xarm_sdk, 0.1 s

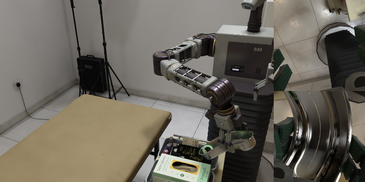R 605 21 946, -17 30 -94, -88 37 28, 85. L 455 129 1065, 0 0 -100, 0 -100 0, 112. Camera 1483 61 1596, -79 -41 -46, -44 90 -4
right.set_servo_cartesian([605.5, 21.1, 945.7, 163.3, 11.8, -116.3])
right.set_gripper_position(646)
left.set_servo_cartesian([455.5, 129.4, 1064.9, -180.0, 0.1, 0.0])
left.set_gripper_position(850)

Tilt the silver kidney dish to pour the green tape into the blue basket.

right.set_servo_cartesian([605.7, 20.3, 947.2, 163.1, 12.0, -116.6])
right.set_gripper_position(573)
left.set_servo_cartesian([455.4, 129.3, 1064.9, -180.0, 0.1, 0.0])
